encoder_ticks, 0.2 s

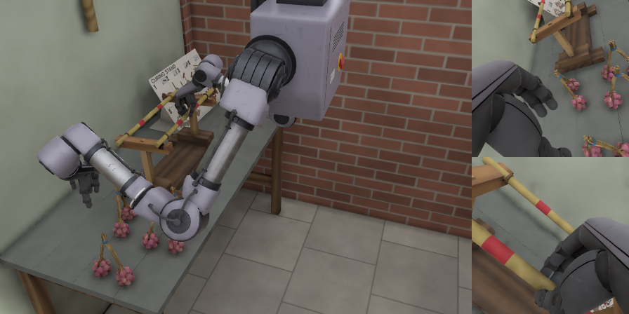R joints 6 5 108 8 -78 -2, 508 -284 285, 0 2 -100, 100 8 0, 13, tips 15 32 124, 22 60 126, 5 59 125, -12 58 122, -30 55 109. L joints 15 33 107 66 -95 -44, 480 329 357, -1 1 -100, -45 89 1, 48, tips 15 -15 124, 23 -79 126, 5 -78 125, -14 -79 122, -35 -79 109. Torso joints 636. Base. Camera -260 1065 1121, 32 -76 -56, -93 -37 -3
2121,2108,3279,2144,1165,2021,13,15,32,124,22,60,126,5,59,125,-12,58,122,-30,55,109,2221,2425,3271,2793,969,1551,48,15,-15,124,23,-79,126,5,-78,125,-14,-79,122,-35,-79,109,636,0,0,2048

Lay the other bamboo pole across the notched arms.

2110,2109,3255,2151,1204,2014,0,18,54,116,21,46,120,5,54,123,-12,54,121,-30,55,110,2221,2425,3271,2793,969,1551,49,15,-15,124,24,-79,126,5,-78,125,-14,-78,122,-35,-79,109,636,0,0,2048
